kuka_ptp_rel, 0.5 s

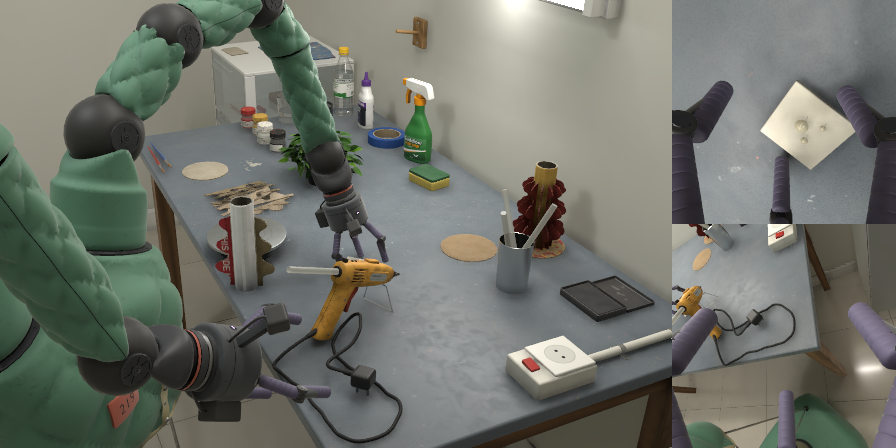R joints 11 3 43 119 104 39 6, 436 -38 999, 45 75 -48, 86 -51 1, 102. L joints 68 33 17 95 53 15 27, 307 609 768, 35 -1 -94, -50 -85 -18, 86. Torso joints 258. Camera 736 -713 1574, -31 83 -46, 94 35 0

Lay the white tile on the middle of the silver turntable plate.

R: PTP_REL {A1 -0.06, A2 0.02, A3 0.01, A4 -0.03, A5 0.05, A6 -0.03, A7 0.01}
L: PTP_REL {A1 -0.15, A2 0.75, A3 -1.11, A4 0.28, A5 -1.79, A6 -0.08, A7 1.95}
L: GRIP(60.3)
